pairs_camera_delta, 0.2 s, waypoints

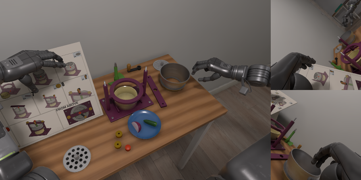R 278 -65 808, -55 28 79, -66 -72 -21, 29, tips 15 25 124, 23 69 125, 6 69 126, -10 40 66, -21 39 60. L -274 -42 573, 16 23 96, -69 72 -6, 96, tips 15 12 123, 21 -106 124, 4 -106 125, -13 -107 122, -28 -104 102. Base. Camera 666, 2 -67 -75

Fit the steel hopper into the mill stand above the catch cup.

R: position x=-4 y=+6 z=+12 rotation rx=+0.0 ry=+0.3 rz=+0.4 grip=-1 thumb thumb_x=+0 thumb_y=+0 thumb_z=+0 index index_x=+0 index_y=+0 index_z=+0 middle middle_x=+1 middle_y=-1 middle_z=+0 ring ring_x=+0 ring_y=+0 ring_z=+0 little little_x=+1 little_y=-1 little_z=+0 | L: position x=+0 y=+0 z=+0 | base forward=+0 left=+0 turn_left=+0.0
